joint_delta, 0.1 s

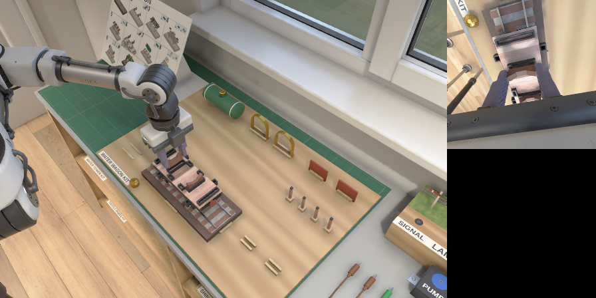R joints -68 92 93 133 -90 -87 34, 592 8 129, 0 0 -100, 99 -16 0, 43. Torso joints 644. Base. Camera 236 -476 817, 49 44 -75, 62 -78 -5

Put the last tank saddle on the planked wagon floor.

R507502506500508498493496
